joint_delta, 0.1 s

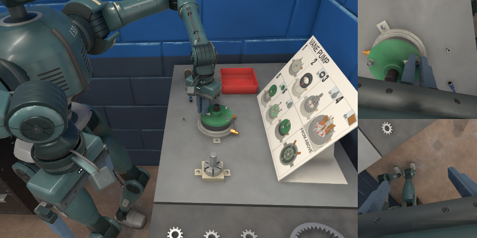R joints -25 128 31 116 -59 76 -139, 385 -288 245, 0 0 -100, 0 -100 0, 110. L joints 104 47 -118 108 95 -70 128, 438 210 81, 0 -1 -100, -94 34 0, 9. Torso joints 428. Base. Camera 639 -439 636, -31 69 -66, 93 37 -6

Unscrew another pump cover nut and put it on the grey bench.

R500500500499501501500500 L518498487501508506778491 B500500500
